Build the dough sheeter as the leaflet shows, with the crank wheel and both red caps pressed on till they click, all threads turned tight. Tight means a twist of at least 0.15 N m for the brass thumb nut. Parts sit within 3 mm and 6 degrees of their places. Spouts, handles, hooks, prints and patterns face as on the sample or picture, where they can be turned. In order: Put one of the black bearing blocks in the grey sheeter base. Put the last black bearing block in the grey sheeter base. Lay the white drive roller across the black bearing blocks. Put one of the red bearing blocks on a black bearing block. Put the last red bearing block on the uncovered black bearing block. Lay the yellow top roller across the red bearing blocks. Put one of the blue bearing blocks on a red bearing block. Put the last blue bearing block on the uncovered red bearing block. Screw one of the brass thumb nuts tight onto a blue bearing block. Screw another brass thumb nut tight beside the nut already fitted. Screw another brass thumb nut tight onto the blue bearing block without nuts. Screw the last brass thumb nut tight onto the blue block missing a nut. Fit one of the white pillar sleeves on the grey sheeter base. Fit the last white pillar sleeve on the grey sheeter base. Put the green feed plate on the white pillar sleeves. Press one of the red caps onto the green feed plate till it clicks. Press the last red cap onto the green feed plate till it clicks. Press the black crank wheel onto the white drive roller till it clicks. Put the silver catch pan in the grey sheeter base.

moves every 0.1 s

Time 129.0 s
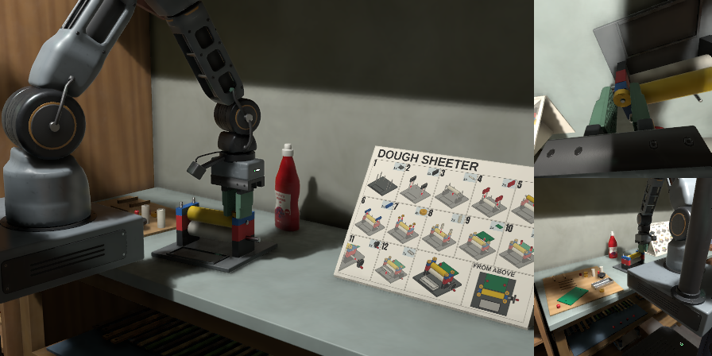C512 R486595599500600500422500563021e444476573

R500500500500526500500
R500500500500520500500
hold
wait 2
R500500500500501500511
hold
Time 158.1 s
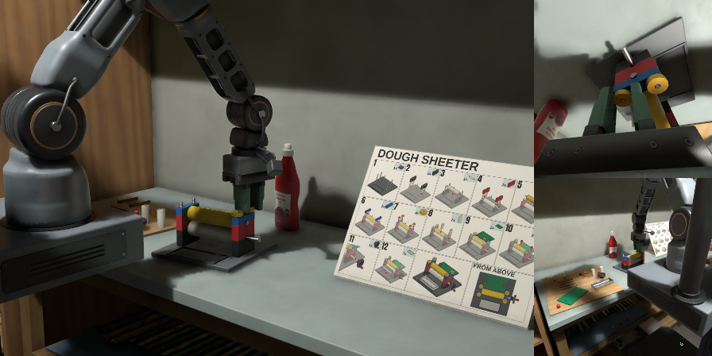C512 R492595608500600500425500433022e447479577

hold
hold
R500500501500500500492
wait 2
R500500501500521500500
R500500501500543500500
R501500501500552500500
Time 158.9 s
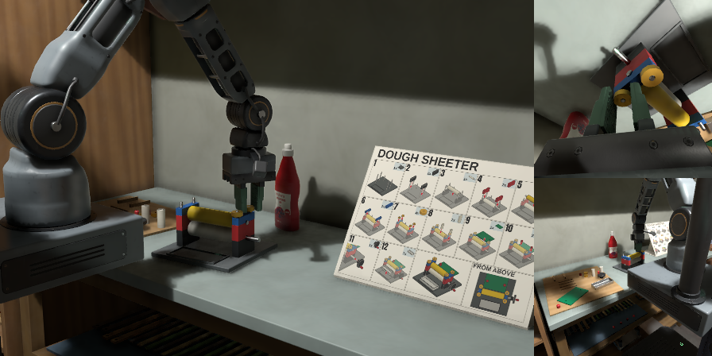C512 R492595608500600500405500468022e447479577

R501500501500553500500
R501500501500552500500
R501500501500552500500
R501500501500553500500
R501500500500553500500
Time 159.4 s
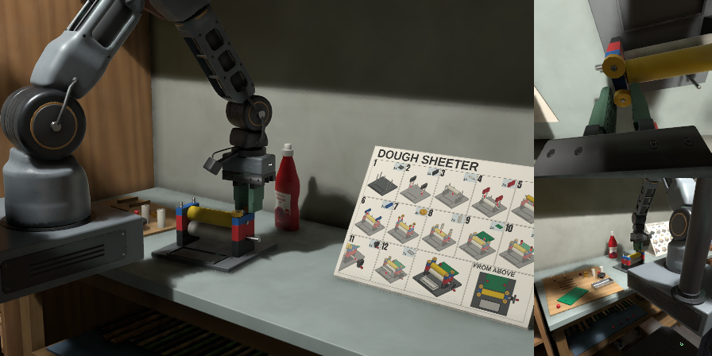C512 R492595608500600500420500560022e447479577

R501500500500553500500
R501500501500553500500
R501500501500552500500
R501500501500552500500
R501500500500553500500
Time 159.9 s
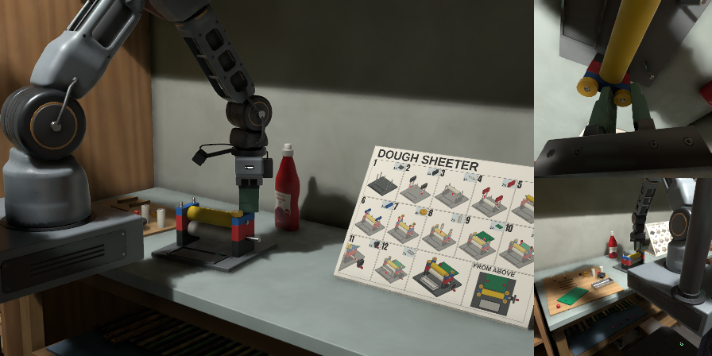C512 R492595608500600500505500600022e447479577

R501500500500553500500
R501500500500552500500
R501500500500552500500
R501500500500552500500
R501500500500552500500
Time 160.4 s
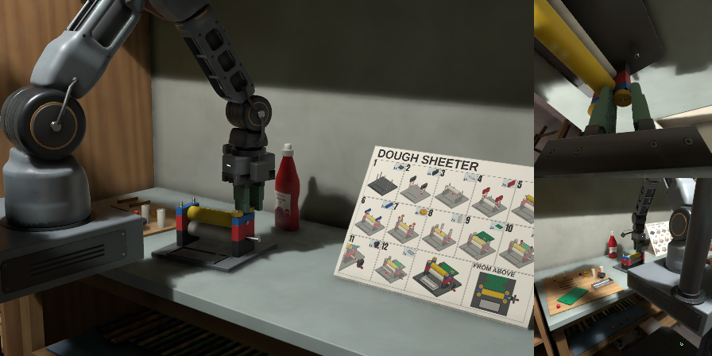C512 R492595608500600500585499552022e446479577

R501500500500553500500
R500500500500553500500
R500500500500553501500
R500500500500552501500
R500500500500552500500
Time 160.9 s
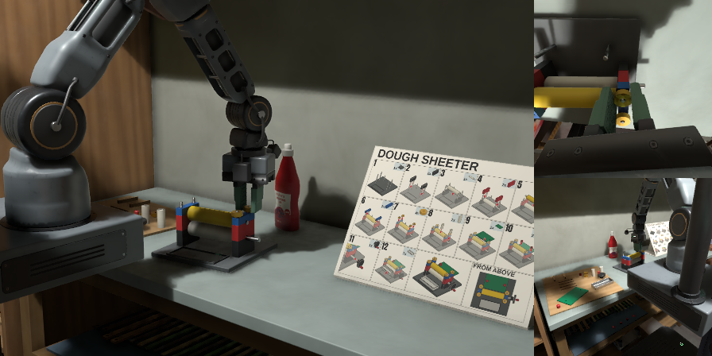C512 R492595608500600500591500458022e447479577

R500500500500549500510
R500500500500531500508
hold
hold
hold
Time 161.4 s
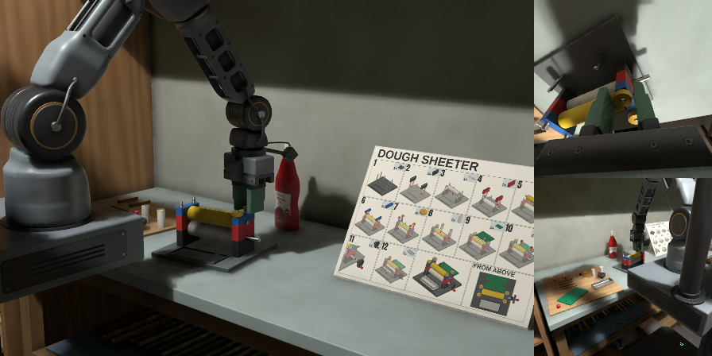C512 R492595608500600500569500428030e446479577

hold
R500500500500496500500
R501500500500478500500
R501500500500459500500
R500500500500449500500
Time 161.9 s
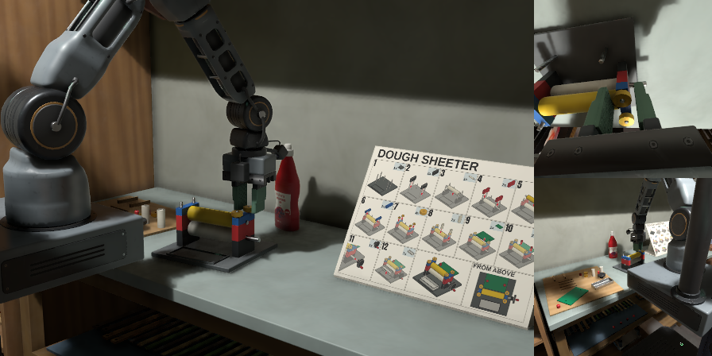C512 R492595608500600500593500462030e447479577

R500500501500447500500
R500500501500447500500
R500500500500447500500
R500500500500447500500
R500500500500447500500
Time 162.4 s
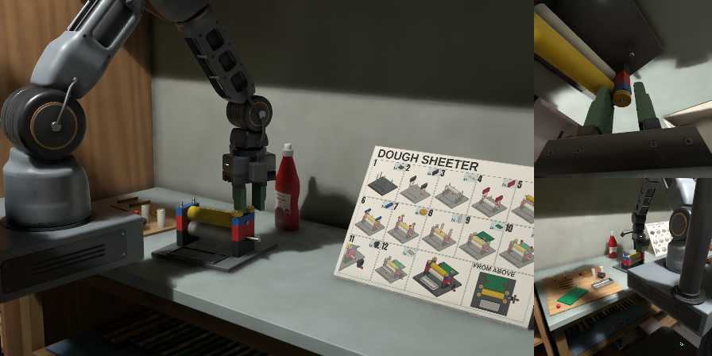C512 R492595608500600500582500557030e447479578

R500500500500447500500
R500500500500448500500
R500500500500448500500
R500500500500447500500
R500500500500447500500
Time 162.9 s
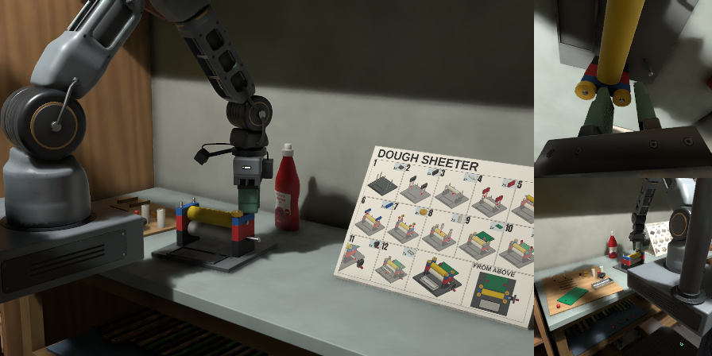C512 R492595608500600500497500600030e447479578

R500500500500447500500
R500500500500447500500
R500500500500447500500
R500500500500447500500
R500500500500447500500
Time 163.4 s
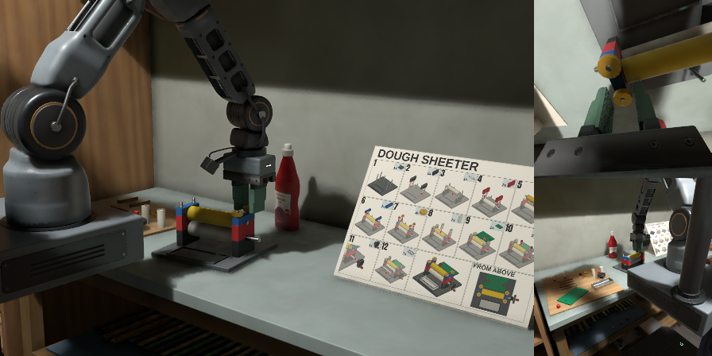C512 R492595608500600500415500552030e447479578

R500500500500447500500
R500500500500447500500
R500500500500447500500
R500500500500447500500
R500500500500447500500
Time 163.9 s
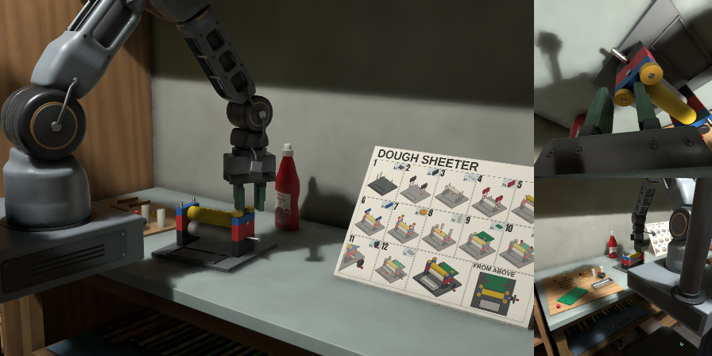C512 R492595608500600500410500457030e447479578

R500500500500447500500
R500500500500447500500
R500500500501447500500
R499500500501447500500
R499500499500448499500
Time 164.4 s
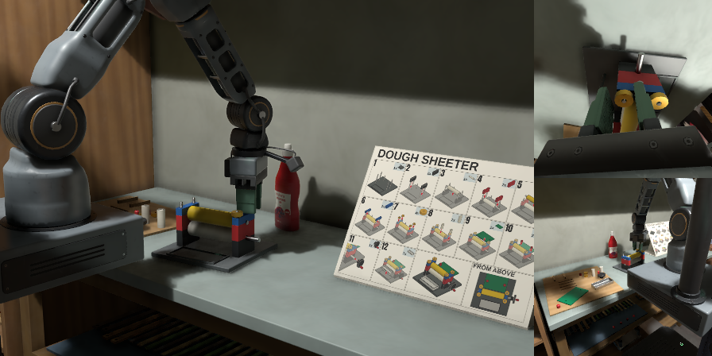C512 R492595608500600500476500403030e447479578

R500500499500447499500
R500500500500451500500
R500500500500469500500
hold
R500499500500498500500
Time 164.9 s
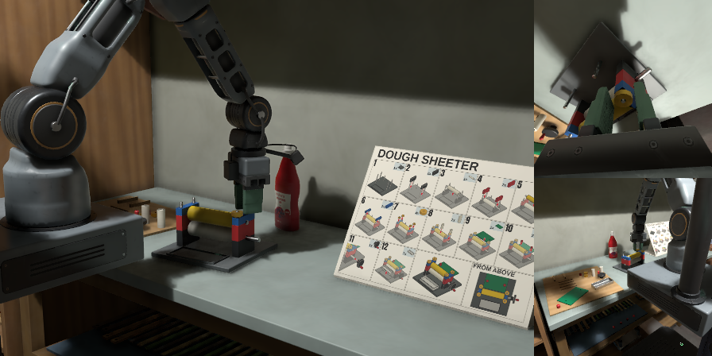C512 R491595608500600500542500409030e447479578

R501499500500500500485
hold
hold
hold
hold
hold
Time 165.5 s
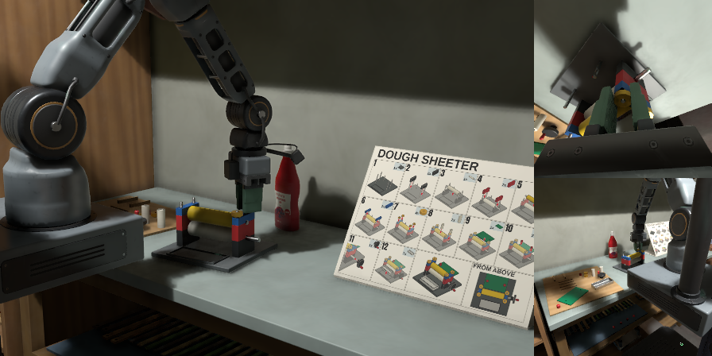C512 R492595608500600500542500409021e447479578

R500500500500504500500
R500500500500521500500
R500500500500540500493
R500500500500549500504
R500500500500551500500
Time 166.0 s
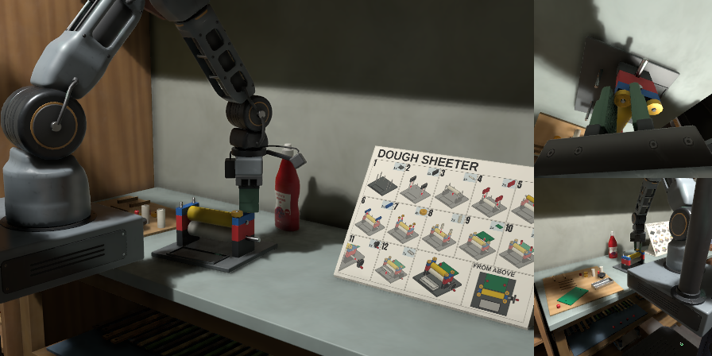C512 R492595608500600500494500400020e447479578

R500500500500551500500
R500500501500551500500
R500500501500551500500
R500500501500550500500
R500500501500551500500
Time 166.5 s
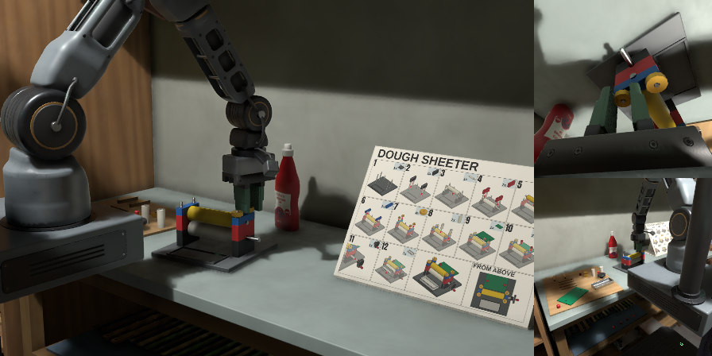C512 R492595608500600500415500447020e447479578

R500500501500551500500
R500500501500551500500
R501500501501551500500
R501500501501551500500
R501500501500551500500
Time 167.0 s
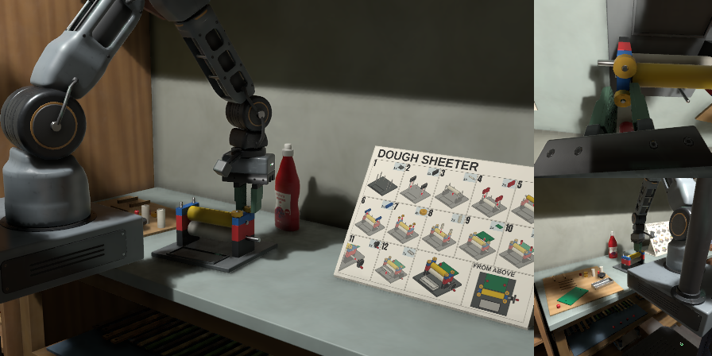C512 R491595608500600500405500530020e447479578

R501500501500551500500
R501500501500551500500
R501500501501551500500
R501500501501551500500
R501500501500552500500
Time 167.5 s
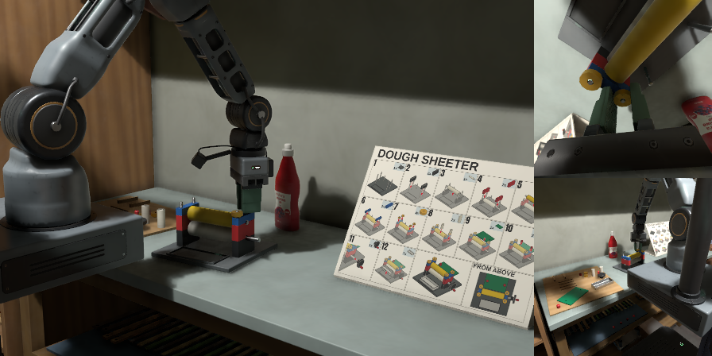C512 R492595608500600500477500597022e447479578

R500501500500552500500
R500501500500552500490
R500500500500548501500
R500500500500530500500
hold
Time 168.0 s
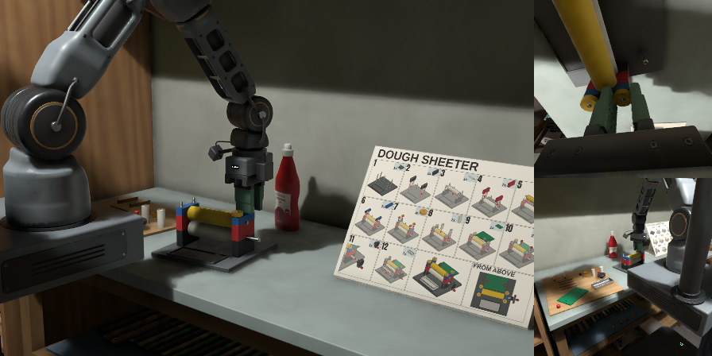C512 R492595608500600500556500583021e447479578

R500500501
hold
hold
R500500501501501500500
hold
hold
R500500501500501500512
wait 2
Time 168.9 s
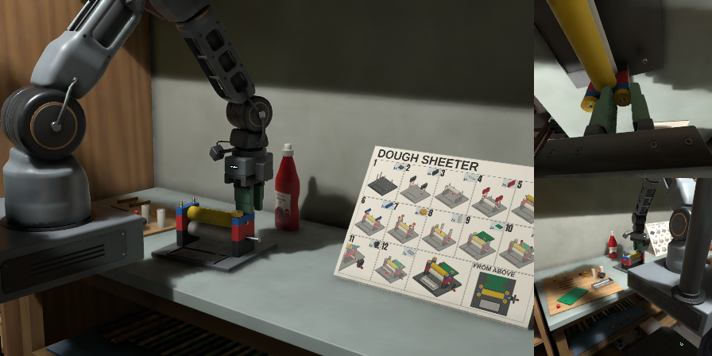C512 R492595608500600500558500582021e447479578

hold
hold
hold
R500499500
R500494500
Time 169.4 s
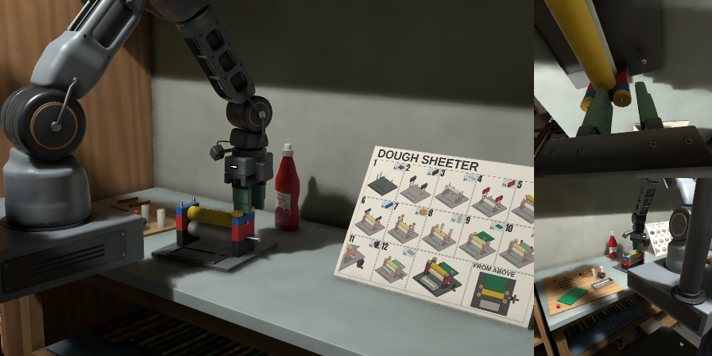C512 R492595608500600500558500581033e447479578

R500486500
R497474502500499500500
R493468506500497500500
R483475515500492500500
R474487525500487500500
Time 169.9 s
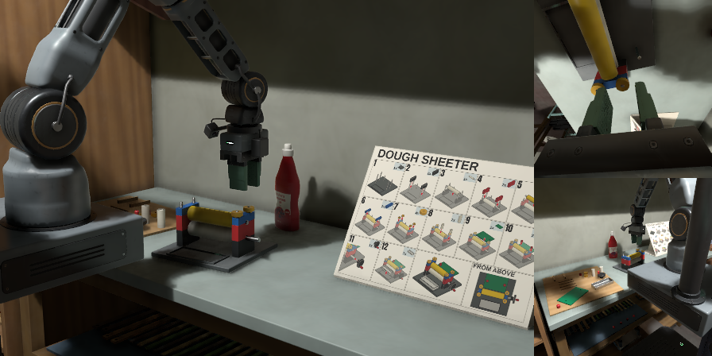C512 R488583612501600501553499585033e439474574

R467499532500484500500
R464506534500483501500
R463509535500482501500
R463509536500482500500
R462508536500482500500
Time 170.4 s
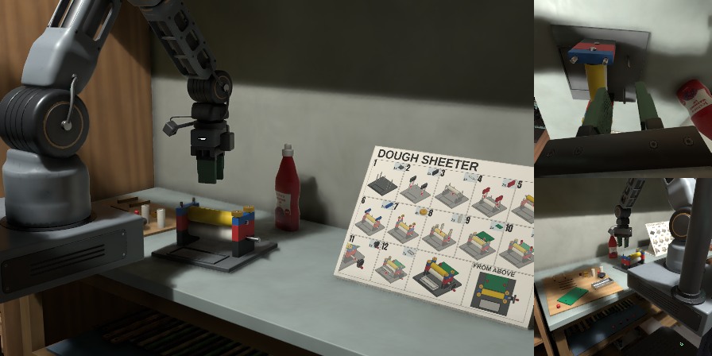C512 R469585630501600500524500597033e432474583

R462508536500482500500
R463508537501482500500
R463509536501482501500
R463509536500482501500
R463509536500482500500
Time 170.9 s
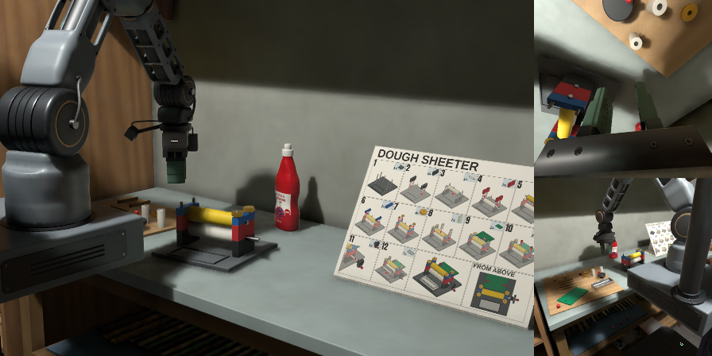C512 R449589650500600500490500600033e425479594

R462508537501482500500
R463510536501482500500
R465516534500483500500
R469523530500484501500
R478530521500487501500
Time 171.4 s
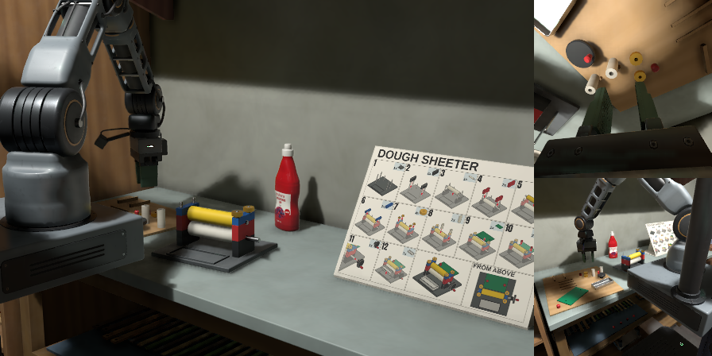C512 R429597668501600500459500591033e418488607

R488532512501491500500
R495525506501495500500
R499515502
R501508500
hold
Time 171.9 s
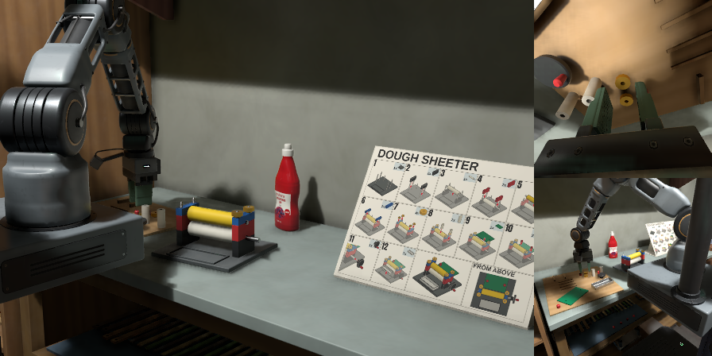C512 R426608672500600500451500587033e417496614

R500501500
hold
hold
R500504500
R500510500
R500514500
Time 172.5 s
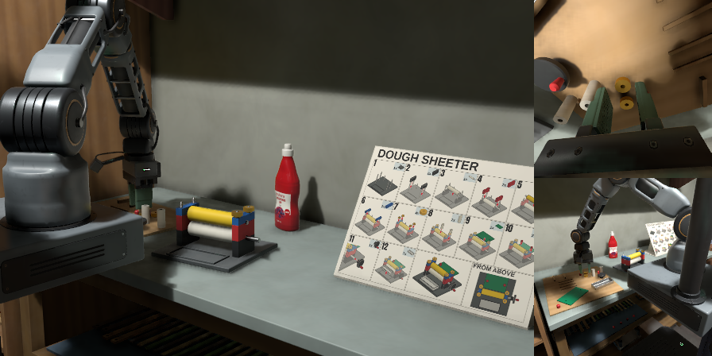C512 R426611672500600500451500587033e417497615

R500515500
R500512500
R500508500500500500478
R500505499
hold
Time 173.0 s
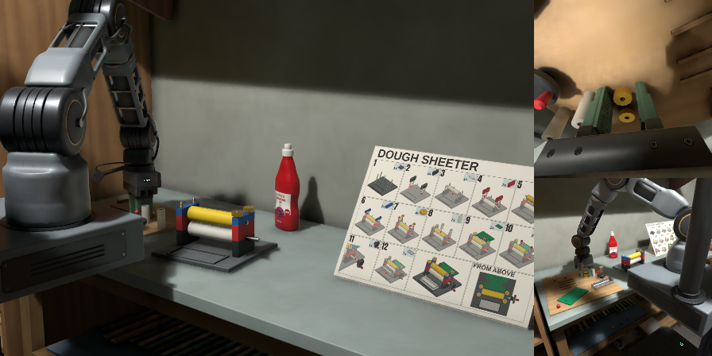C512 R426616672500600500451500587033e417501617

hold
R500500500
hold
hold
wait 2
R500494500
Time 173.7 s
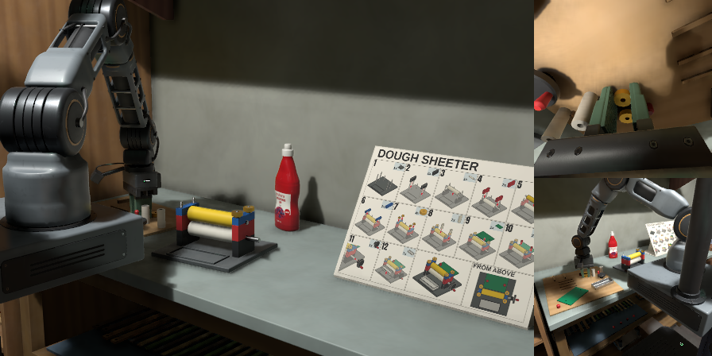C512 R426617672500600500451500587020e417501617

R501486500500499500500
R501473498500497500500
R503463495500495500500
R507459487500491500500
R513462477500488500500
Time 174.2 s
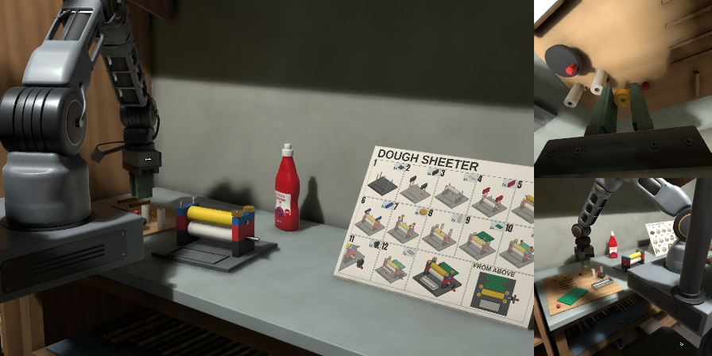C512 R427601669500600501444500583020e417490609

R519472467499485500500
R522482461499484500500
R524489458500483500500
R525491457500483500500
R525492457499483500500
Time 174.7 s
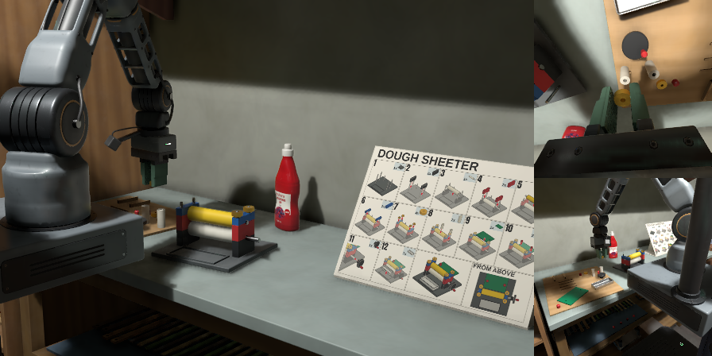C512 R439591648500600501422499562020e421477594

R524492457499483499500
R524492457500483499500
R524493457500483500500
R522496462499485500500
R518498469499487500500
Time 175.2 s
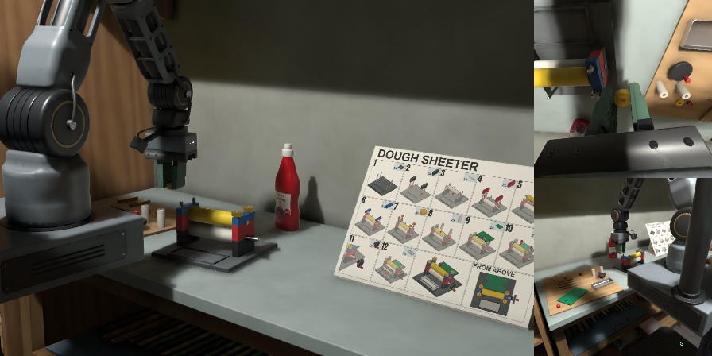C512 R452587626500600501406500535020e424470580

R512502480499491499500
R506504490
R503504497500499500500
R501502498
R500501499
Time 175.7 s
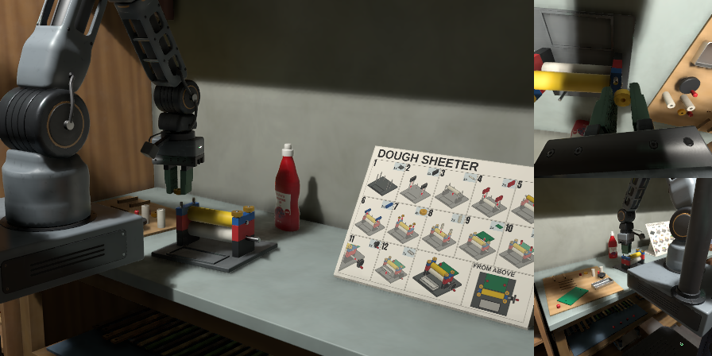C512 R455588620500600500404500527020e426470578

hold
hold
hold
R503500496
R505501493
R504504493
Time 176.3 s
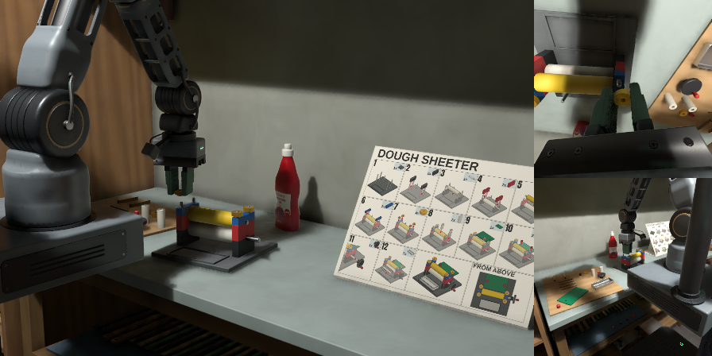C512 R456589618500600500404500527020e426470577

R502507496
R501508499
R500508500
R500508500
R500507500
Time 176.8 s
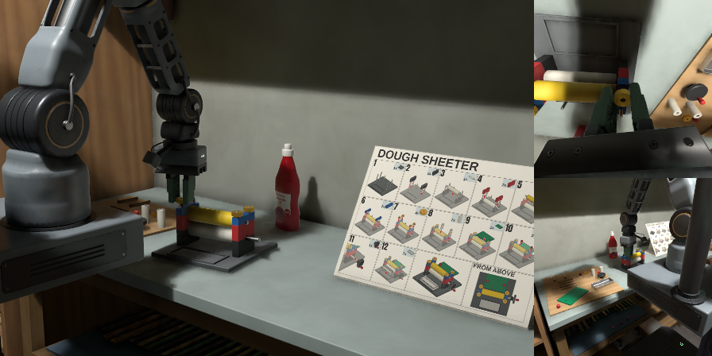C512 R457593617500600500404500527020e429472579

R500504500
hold
hold
R501501500500520500504
R501501500500541500500
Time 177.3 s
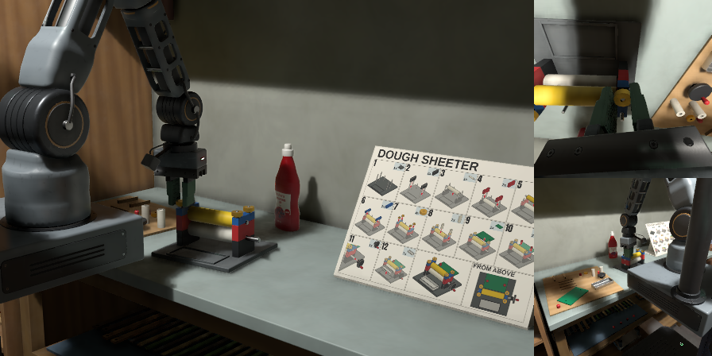C512 R456594617500600500408500538020e429472580

R501501500500549500500
R501501500500549500500
R501501500500550500500
R501501500500550500500
R501501500500550500500
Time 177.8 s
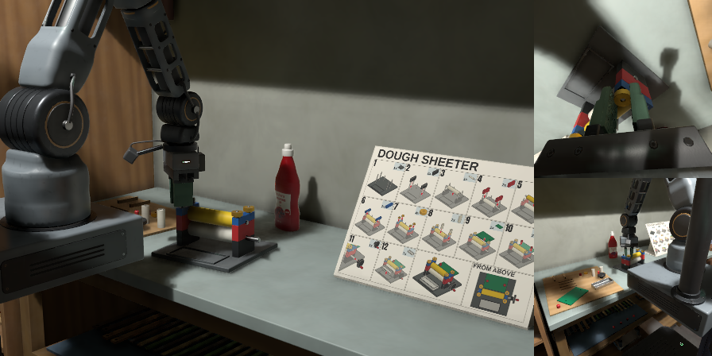C512 R456594617500600500474500597020e429472580

R501501500500550500500
R501501500500550500500
R501501500500550500500
R501501500500550500500
R501501500500550500500
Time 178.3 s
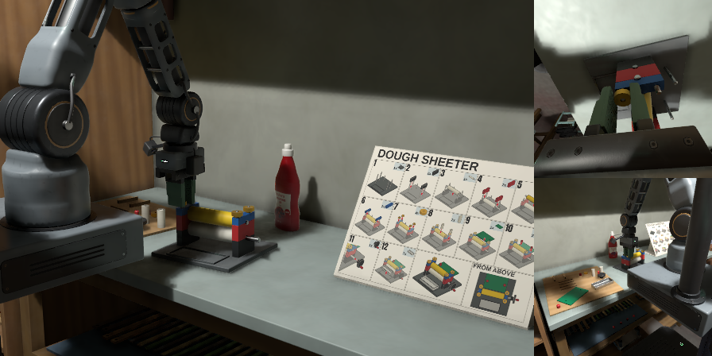C512 R456594617500600500562500579020e429472580

R501501500500550500500
R501501500500550500500
R501501500500550500500
R501501500500550500500
R501501500500549500500
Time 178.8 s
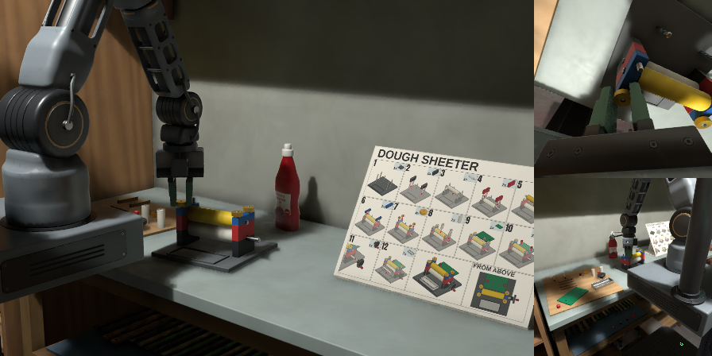C512 R456594617500600500600500498020e429472580

R501501500500546500510
R501501500500530500500
hold
hold
hold
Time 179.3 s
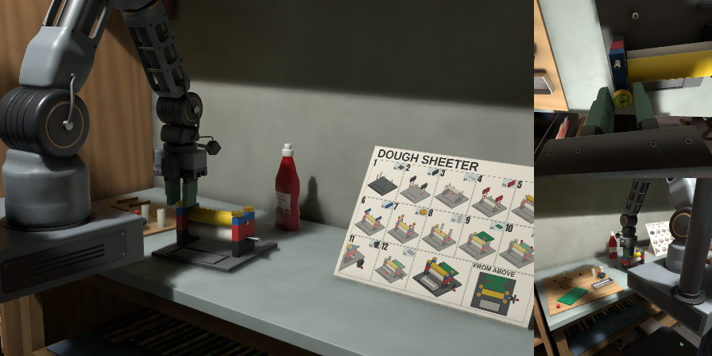C512 R457594617500600500589500455031e429472580

hold
R500500500500497500500
R500500500500478500500
R499500500500458500500
R499500500500449500500
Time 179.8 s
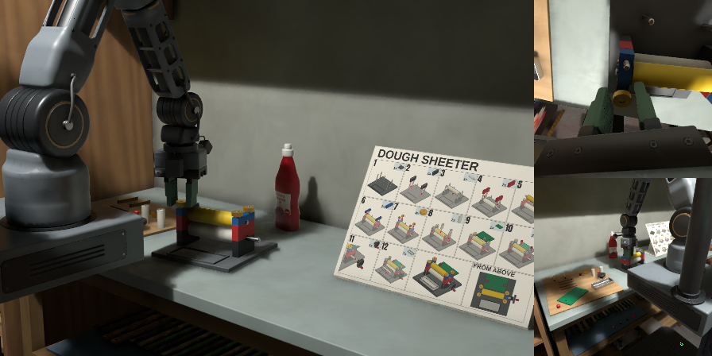C512 R457594617500600500599500486030e429472580

R500500500500448500500
R501500500500447500500
R501500500500447500500
R500500500500448500500
R500500500500448500500
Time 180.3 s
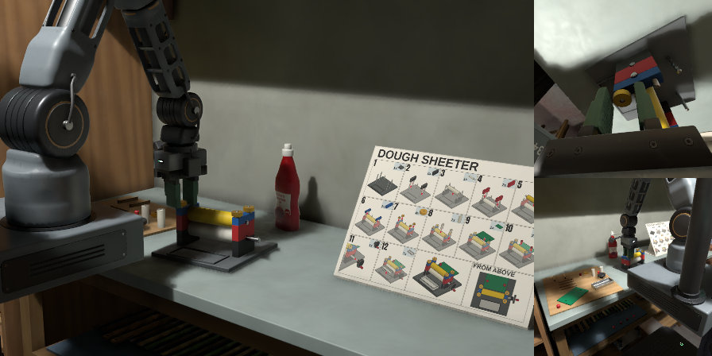C512 R457594617500600500567500575030e429472580

R500500500500447500500
R500500500500447500500
R500500501500448500500
R500499501500447500500
R500500500500447500500
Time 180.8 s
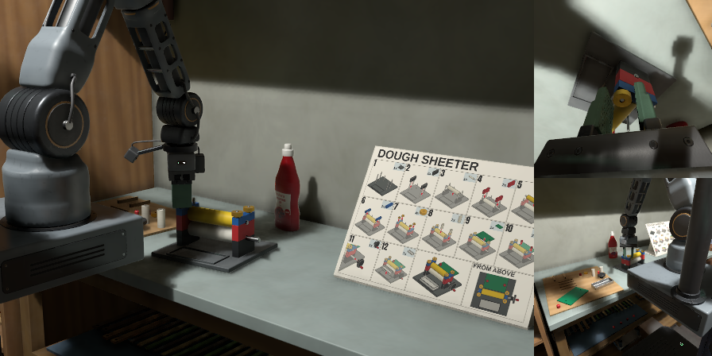C512 R457594617500600500474500597030e429472580

R500500500500448500500
R500500500500447500500
R500500500500447500500
R500500500500447500500
R500500500500447499500
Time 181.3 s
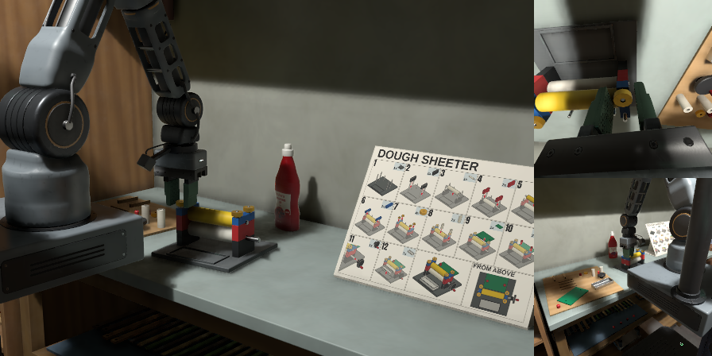C512 R457594617500600500405500532030e429472580

R500500500500448499500
R500500500500447500500
R500500500500447500500
R500500499500448500500
R500500499500447500500
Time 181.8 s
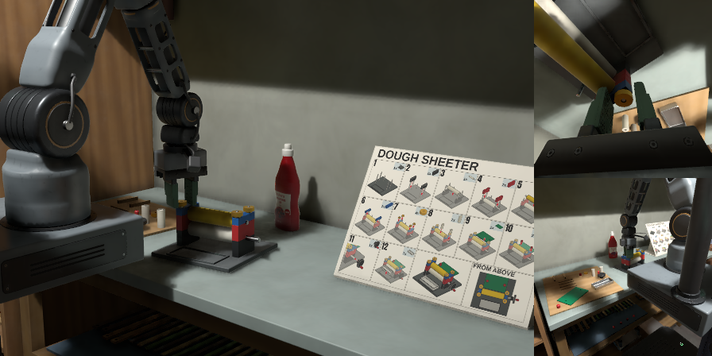C512 R457594617500600501416501446030e429472580

R500500500500447500500
R500500500500448499500
R500500500500451499500
R500500500500469500500
R500500500500489500500
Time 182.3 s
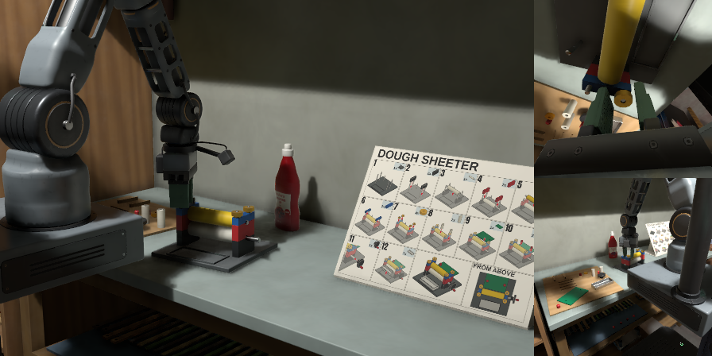C512 R457594617500600501495501400030e429472580

hold
R500499500500500500484
hold
R500500500
hold
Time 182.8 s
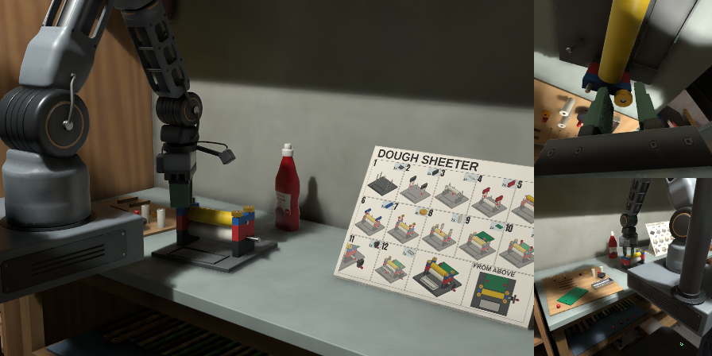C512 R457594617501600501496501400030e429472580

hold
hold
R500500500500504500500
R500500500500522500492
R500500500500542500500
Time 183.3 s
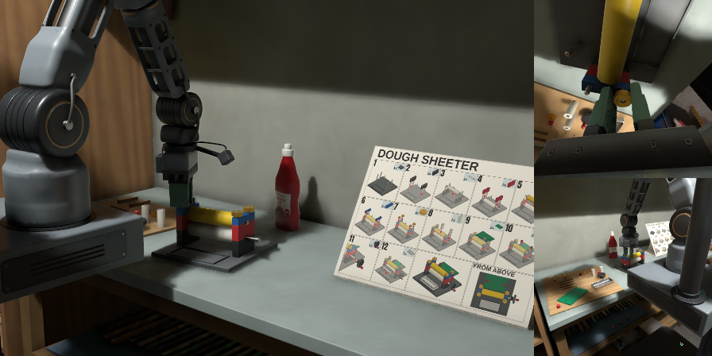C512 R456594617501600500483501402022e429472580

R500500500500551500500
R500500501500552500500
R500500501500553500500
R500500501500553500500
R501500501500552500500
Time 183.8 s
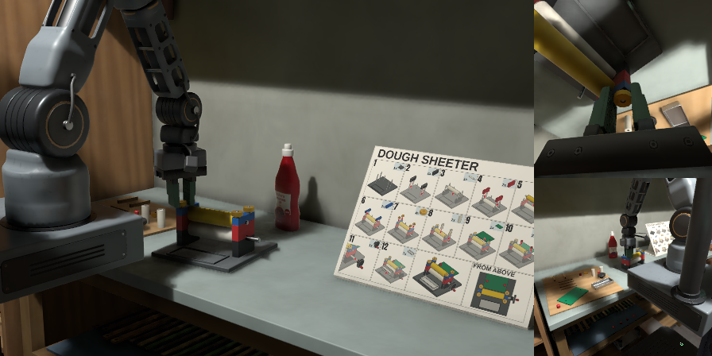C512 R456594617501600500409501459022e429472580

R501500501501552500500
R501500501501553500500
R501500501501553500500
R501500501500553500500
R501500501500553500500
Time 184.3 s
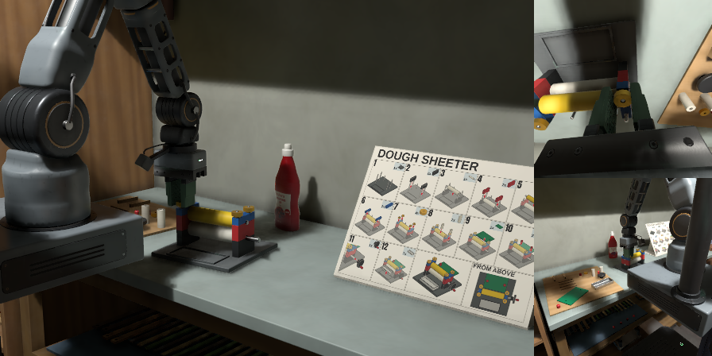C512 R456594617501600500415501553022e429472580

R501500501501553500500
R501500501501553500500
R501500500501553500500
R501500500501552500500
R501500500501553500500
